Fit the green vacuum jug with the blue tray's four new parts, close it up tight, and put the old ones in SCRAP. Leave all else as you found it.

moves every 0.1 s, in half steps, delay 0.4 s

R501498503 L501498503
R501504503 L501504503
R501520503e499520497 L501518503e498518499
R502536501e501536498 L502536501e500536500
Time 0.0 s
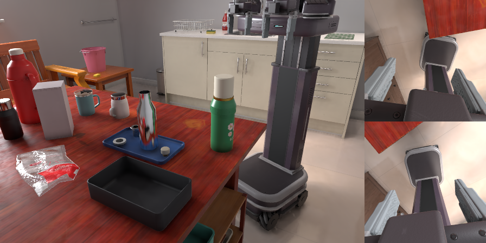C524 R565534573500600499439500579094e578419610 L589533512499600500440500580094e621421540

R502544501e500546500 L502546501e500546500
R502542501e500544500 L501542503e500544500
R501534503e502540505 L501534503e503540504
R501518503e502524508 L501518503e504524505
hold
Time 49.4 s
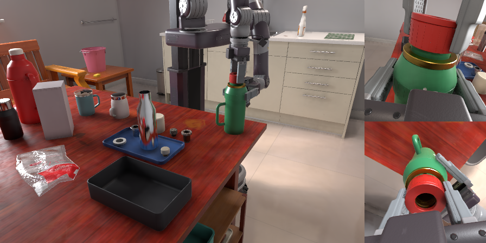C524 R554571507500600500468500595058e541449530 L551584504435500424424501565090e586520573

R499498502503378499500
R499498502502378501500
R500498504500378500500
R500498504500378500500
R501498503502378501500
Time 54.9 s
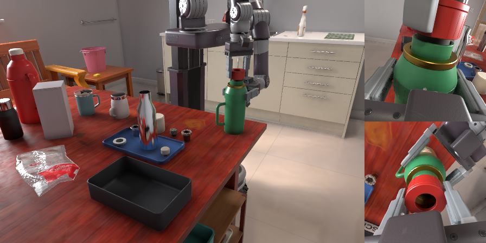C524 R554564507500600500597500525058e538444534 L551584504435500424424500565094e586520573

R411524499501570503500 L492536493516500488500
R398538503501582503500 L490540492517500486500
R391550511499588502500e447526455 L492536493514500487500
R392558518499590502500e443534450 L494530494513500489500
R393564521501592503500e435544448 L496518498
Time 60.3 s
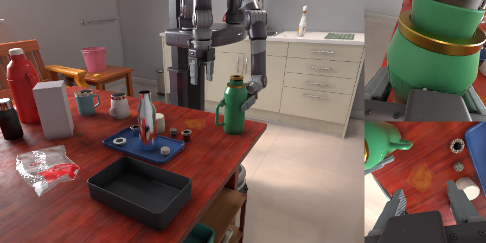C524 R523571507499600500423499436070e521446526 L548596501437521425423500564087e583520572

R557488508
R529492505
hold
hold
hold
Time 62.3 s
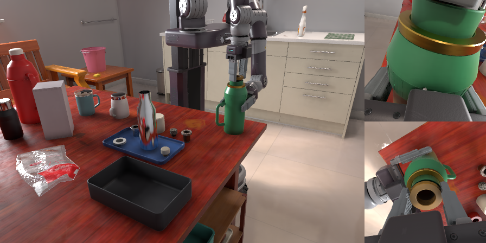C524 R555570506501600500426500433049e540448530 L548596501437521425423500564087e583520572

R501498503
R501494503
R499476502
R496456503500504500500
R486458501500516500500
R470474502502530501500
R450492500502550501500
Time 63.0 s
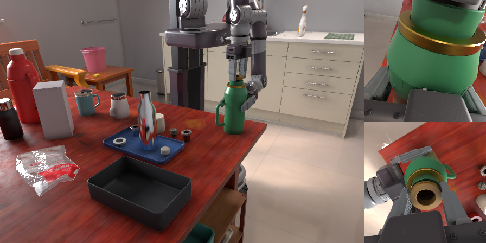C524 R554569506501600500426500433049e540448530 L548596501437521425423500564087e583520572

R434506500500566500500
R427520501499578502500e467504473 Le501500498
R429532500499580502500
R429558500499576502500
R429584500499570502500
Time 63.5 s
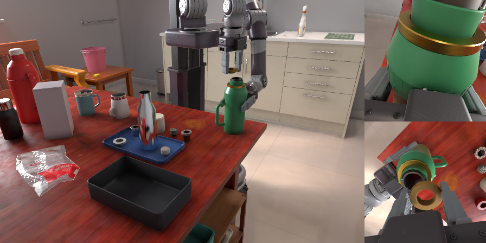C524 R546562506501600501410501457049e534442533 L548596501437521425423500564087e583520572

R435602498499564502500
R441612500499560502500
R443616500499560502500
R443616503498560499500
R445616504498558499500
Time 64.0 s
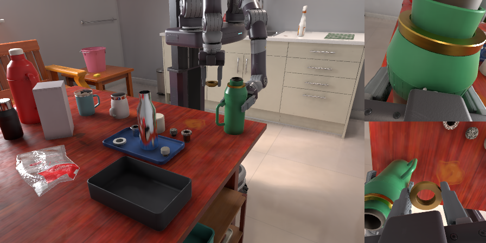C524 R526581505501600501404501529049e523455518 L548596501437521425423500564087e583520572

R450612504498556499500
R463600500498542499500
R479582500497522501500
R492558502497510501500
R500538504
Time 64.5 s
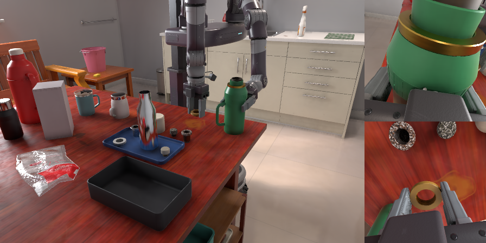C524 R511612505501600501433500574049e511485508 L548596501437521425423500564087e583520572

R501518503
R501504503500498500520e506512565
Re506508565
Re506508565
Re506508565
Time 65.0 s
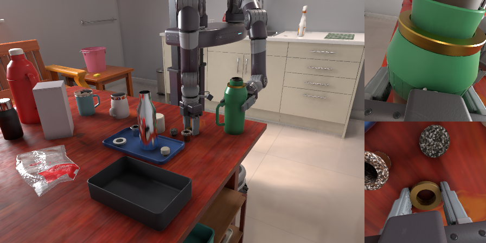C524 R508626504501600500442500581050e508498506 L548596501437521425423500564087e583520572

Re506506565
Re506506565
Re506506565
Re506506565
Re506506565
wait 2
R502478501
R502454501499500502500
R505436503499504502500
R511426504500508500500
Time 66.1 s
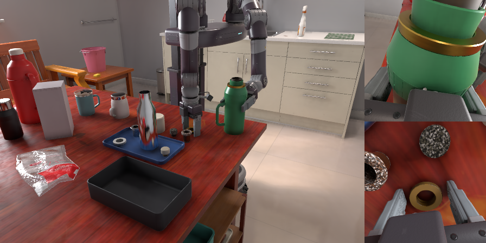C524 R508626504501600500442500581069e508499506 L548596501437521425423500564087e583520572

R525412505502520501500
R538398505502532501500
R553392507500544500500
R561390506500550500500
R563396505502552501500
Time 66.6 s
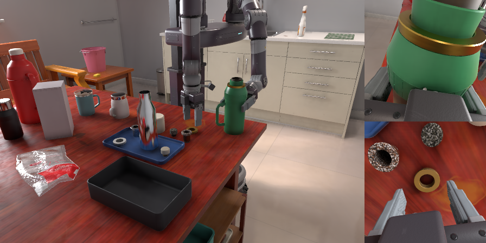C524 R510612504500600500445500584069e510487508 L548596501437521425423500564087e583520572

R562406504503550499500
R563408505502552501500
R570400506502556501500
R576416507501564503500
R579448509500568500500
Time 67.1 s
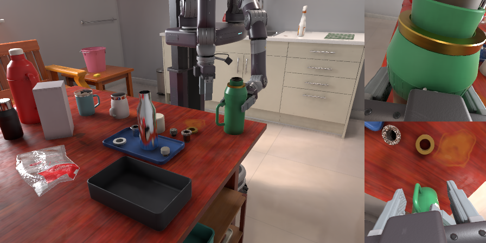C524 R526582505500600499488501599069e525456515 L548596501437521425423500564087e583520572

R576476507500566500500
R568492505500558500500
R553498504501546498500
R536498506501532498500
R520498504500518500500
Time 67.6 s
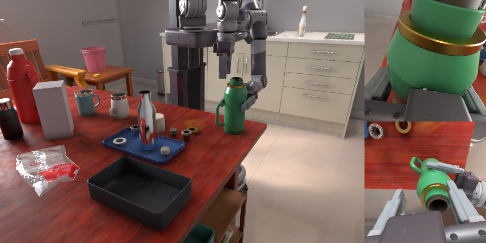C524 R544565507499600500539501592069e534442527 L548596501437521425423500564087e583520572

R509498505498508499500
hold
hold
hold
hold
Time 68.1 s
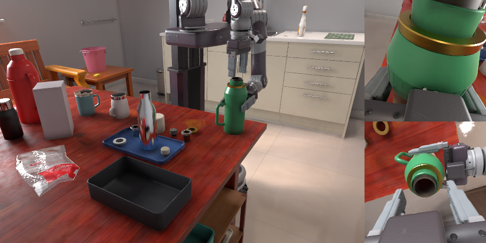C524 R554565507499600500565500576069e541443530 L548596501437521425423500564087e583520572

R497518501
R496536500
R496540500
R499530502500500500500
R500516504
hold
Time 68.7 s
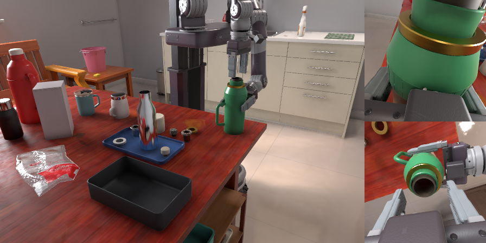C524 R554566507500600500566500575069e542444529 L548596501437521425423500564087e583520572

R499498502
R499498502500500500472
hold
hold
hold
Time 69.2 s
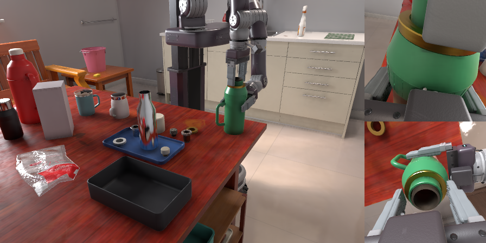C524 R554573507500600500566500575069e544449524 L548596501437521425423500564087e583520572

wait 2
R501498503500480500500
R501498503500456500500
R501498503500422500500
R501498503501396498500
R501498503501382498500
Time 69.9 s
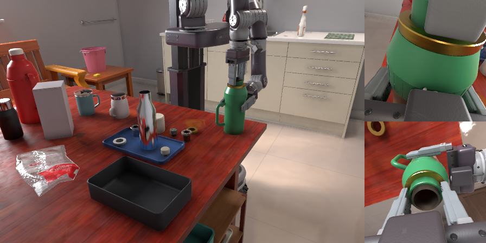C524 R554573507500600500566500575051e544449524 L548596501437521425423500564087e583520572

R501498503501380498500
R501498503503380499500
R500498504503378499500
R500498504503378499500
R500498504503380499500
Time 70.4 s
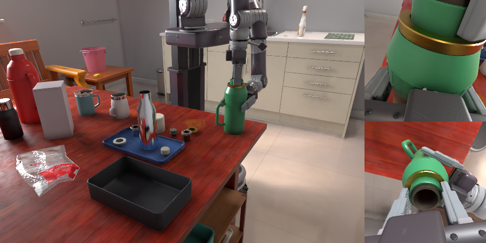C524 R554573507500600500497500600051e544449525 L548596501437521425423500564087e583520572

R500498504502380501500
R500498504502378501500
R498498504502378501500
R498498504502378501500
R498498504502380501500
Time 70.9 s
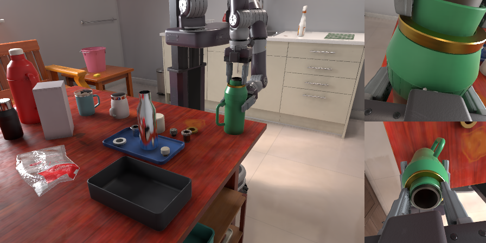C524 R554573506500600500409500542051e543449525 L548596501437521425423500564087e583520572

R498498504502380501500
R498496504502378501500
R498496504501378498500
R498498504501380498500
R500498504502380501500
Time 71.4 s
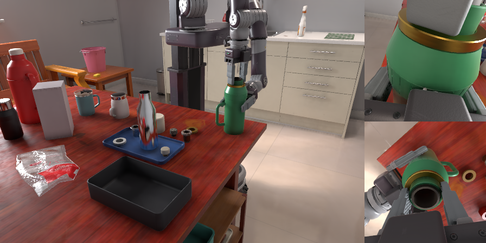C524 R554573506500600500422500437051e543449525 L548596501437521425423500564087e583520572

R500498504502380501500
R498496504503378499500
R498496504503380499500
R498496504502380501500
R498496504502378501500
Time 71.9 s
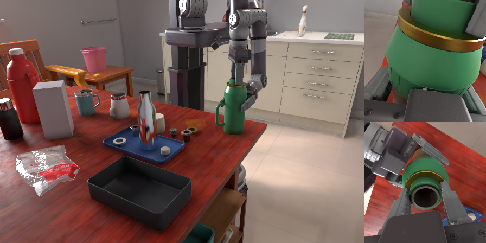C524 R554573507500600499522499402051e543449525 L548596501438522425423500564087e583520572

R498496504502384501500
R499498502502410501500
R499498502502440501511
R499498502500468500500
hold
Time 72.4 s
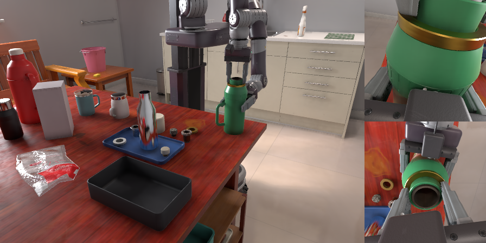C524 R554572507500600500597500476051e543448526 L548596501437522425423500564087e583520572

hold
R500498504500510500500
R501498503499550502500
R501498503499592502500
R501498503500614500500
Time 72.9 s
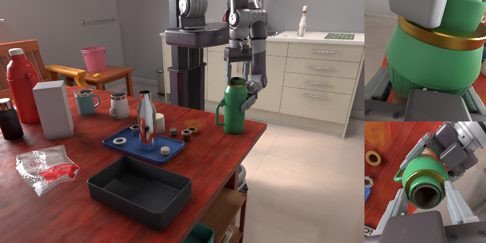C524 R554572507500600500597500526062e543449526 L548596501437521425423500564087e583520572

R499498502500620500500
R499498502499620502500
R499498502499620502500
R501498503499618502500
R501498503499618502500
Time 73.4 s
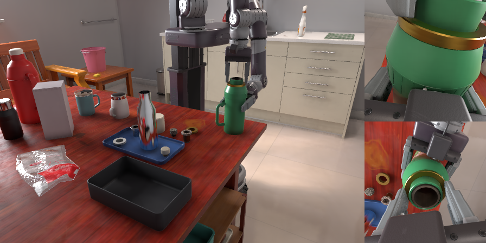C524 R554572507500600500595500470062e543449526 L548596501437521425423500564087e583520572

R501498503500618500500
R501498503500620500500
R499498502499620502500
R499498502499620502500
R501498503499618502500
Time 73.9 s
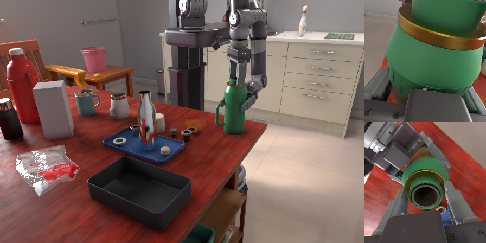C524 R554572507500600500506500400062e543449526 L548596501437521425423500564087e583520572

R501498503499620502500
R501498503499620502500
R498498504498618499500
R498498504498618499500
R500498504499620502500
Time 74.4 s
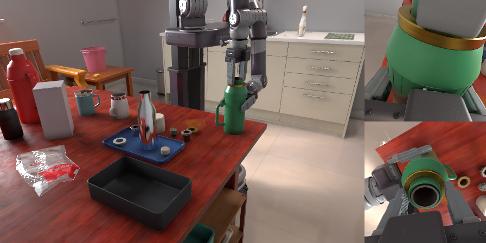C524 R554572507500600500420500440062e543449526 L548596501437521425423500564087e583520572

R501498503499620502500
R501498503500614500500
R499498502500590500500
R499498502500560500479
R501498503497530501500
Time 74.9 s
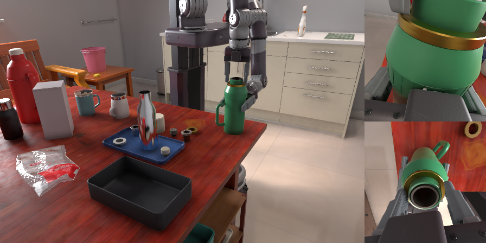C524 R554572507499600500416499554062e543449526 L548596501437521425423500564087e583520572

hold
R501496503500500500500
hold
hold
hold
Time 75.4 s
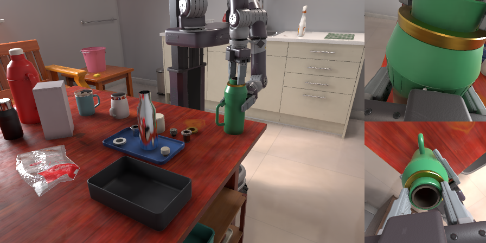C524 R554572507500600500460500592051e542449526 L548596501437521425423500564087e583520572

hold
hold
R500496504
hold
R499494506
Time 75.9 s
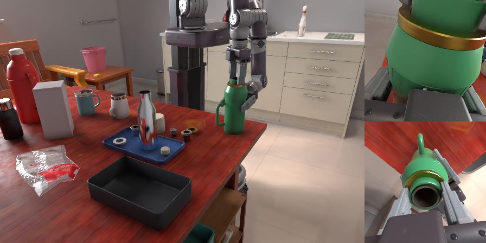C524 R554572507500600500461500592051e542449526 L548596501438521425423500564087e583520572

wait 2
R500494504500452500500
R500494504501404498500
R500494504503384499500
R500494504503384499500
R500494504501382498500
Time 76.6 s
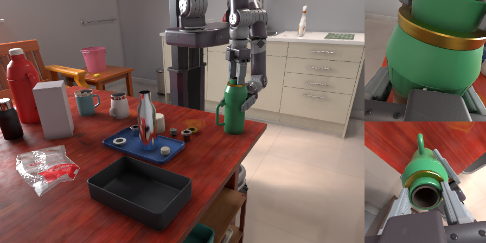C524 R554572507500600500460500592051e542449527 L548596501437521425423501564087e583520572

R500494504501382498500
R500494504502382501500
R500494504503382499500
R500494504503382499500
R499494506501384498500
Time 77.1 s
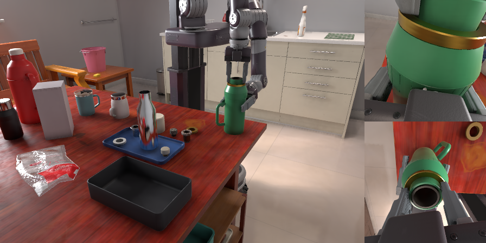C524 R554572507500600500400500508051e542449527 L548596501437521425423501564087e583520572

R499494506501384498500
R499496506503384499500
R500496504503382499500
R500496504503382499500
R499496506503384499500
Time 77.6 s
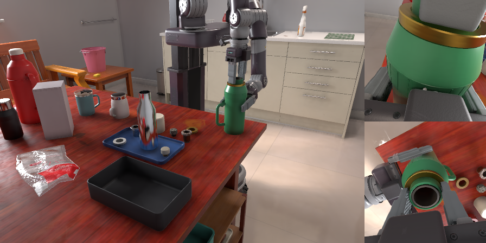C524 R554572507500600499437499422050e542449527 L548596501437522425423501564087e583520572

R497496505503382499500
R497496505503382499500
R497494505504384502500
R499492506502384501500
R499490506502386501500
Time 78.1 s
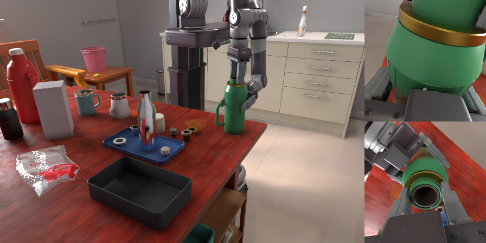C524 R554572507500600499538499407050e542448527 L548596501438522425423500564087e583520572

R497488505502400501500
R498490504502422501500
R499494502500456500500
R501496503500484500500
R501498503500498500500
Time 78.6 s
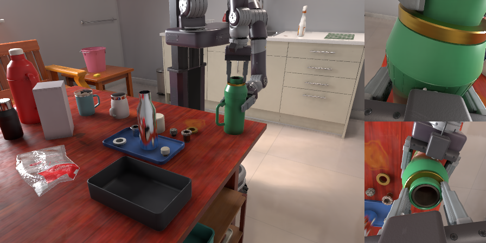C524 R554571507500600500600500498050e541447528 L548596501437521425423500564087e583520572

hold
hold
hold
hold
R499498502
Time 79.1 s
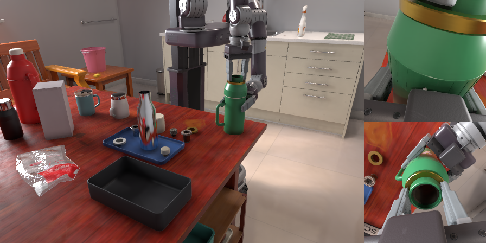C524 R554570507500600500597500526050e541447528 L548596501437521425423500564087e583520572

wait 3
R501476503
R501452503
R500434504
R499428502
R499426502
R498430499500502500500
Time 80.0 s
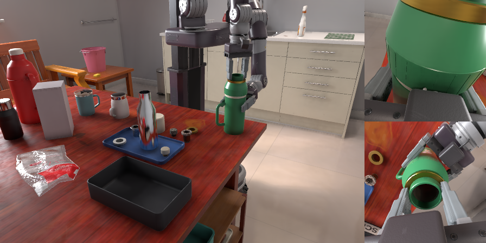C524 R554567507500600500597500525050e541446529 L548596501437521425423500564087e583520572

R493446492500512500500
R487464486502528501500
R482480479502548501500
R479492472499566502500
R470502463499582502500
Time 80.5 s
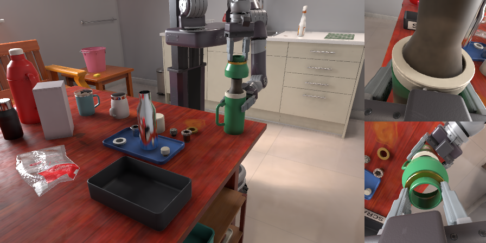C524 R553549507500600500597500524050e534435540 L548596501437521425423500564087e583520572

R464508457499594502500
R466514458497598501500
R468522462497592501500
R469544465499580502500
R467568464499570502500
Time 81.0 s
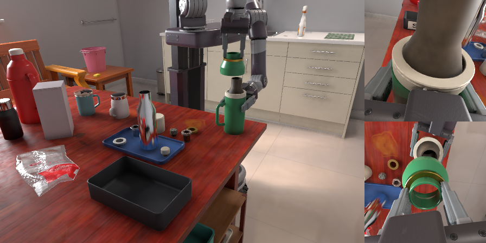C524 R547546498500600501595500467050e530434539 L548596501437521425423500564087e583520572

R473594467499560502500
R478616474497554501500
R481626480497544501500
R484628484497536501500
R487626486497530501500
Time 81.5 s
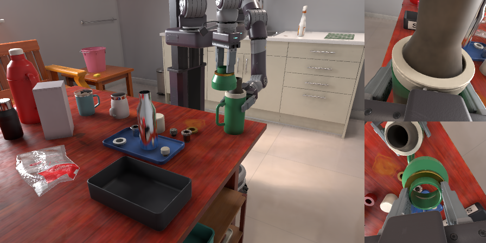C524 R538562487500600501541501409050e528446523 L548596501437521425423500564087e583520572

R490624490497528501500
R491608495497518501500
R496586500497508501500
R499560502
R501538503
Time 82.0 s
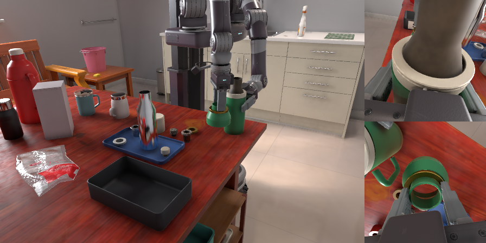C524 R534592482500600501511501401050e529467508 L548596501437521425423500564087e583520572

R501518503
R500504504498500499519
hold
R501500503
hold
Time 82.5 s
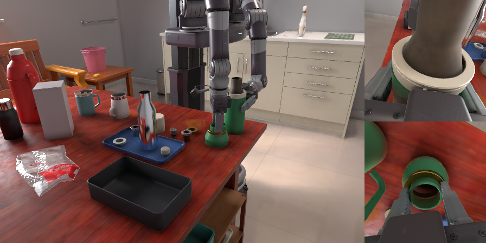C524 R533611481499600500504500400050e529486501 L548596501437521425423500564087e583520572

hold
hold
R501474503
R501450503500500500491
R502434505
R502426508501504498500
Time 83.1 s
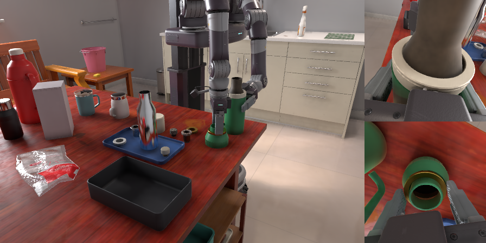C524 R533611481500600500504500400069e529487501 L548596501437521425423500564087e583520572

R510410515502516501500
R515396522502526501500
R521384528500534500500
R525380534500538500500
R531394542502546501500
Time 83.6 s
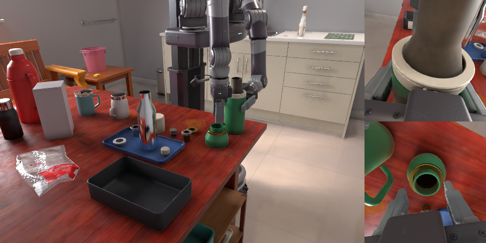C524 R534596482500600500501500400060e529471507 L548596501437521425423500564087e583520572

R540416552502554501500
R547448560503566499500
R548474563503574499500
R544490561502570501500
R539496553502560501500
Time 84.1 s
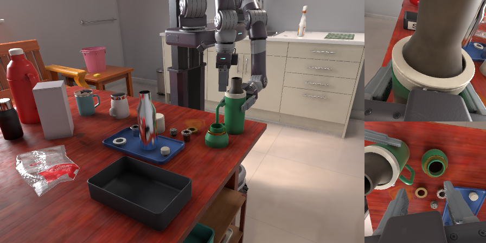C524 R541568490500600499467499406060e531447524 L548596501437521425423500564087e583520572

R529498539501544498500
R520498527501528498500
R510498515500514500500
hold
hold
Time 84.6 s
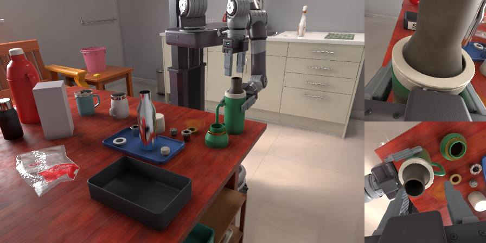C524 R551563504499600500423499436060e537443531 L548596501437521425423500564087e583520572

hold
R502514501
R502532501
R502544501
R502546501
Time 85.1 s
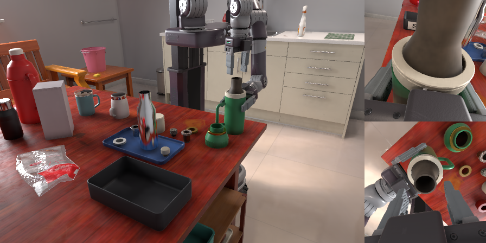C524 R554563507500600500415500447060e539443533 L548596501437521425423500564087e583520572

R501538503499500497500
R498526504
R498512504
hold
R501498503
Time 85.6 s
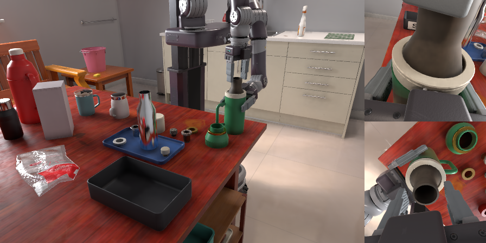C524 R554572506500600500415500447060e542449528 L548596501437521425423500564087e583520572

R501498503500500500476
hold
hold
hold
hold
